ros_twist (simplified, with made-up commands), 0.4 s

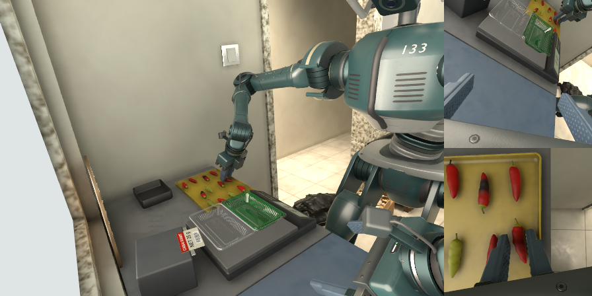R 351 -417 26, 10 -45 -89, -97 -23 1, 22. L 485 147 131, -5 -85 -52, -94 -14 32, 110. Base. Camera 780 341 438, -47 -82 -32, -84 52 -12

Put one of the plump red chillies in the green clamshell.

right_twist: {linear: {x: 0.000, y: -0.005, z: -0.010}, angular: {x: 0.00, y: 0.00, z: 0.00}}
right_gripper: {position: 0.011}
left_twist: {linear: {x: 0.000, y: 0.000, z: 0.000}, angular: {x: 0.00, y: 0.00, z: 0.00}}
left_gripper: {position: 0.110}
cmd_vel: {linear: {x: 0.000, y: 0.000}, angular: {z: 0.000}}
